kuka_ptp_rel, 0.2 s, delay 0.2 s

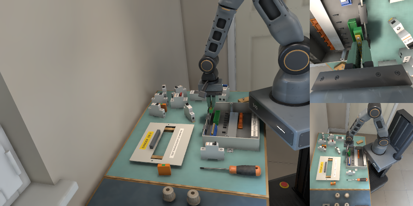R joints 34 23 137 1 21 -96, 315 -170 96, 0 1 -100, 88 -48 0, 8. Torso joints 547. Base. Camera 670 799 703, -10 -87 -49, -97 20 -16

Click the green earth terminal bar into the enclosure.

PTP_REL {A1 -0.07, A2 0.27, A3 0.03, A4 -0.01, A5 -0.27, A6 0.08}
GRIP(0.0)
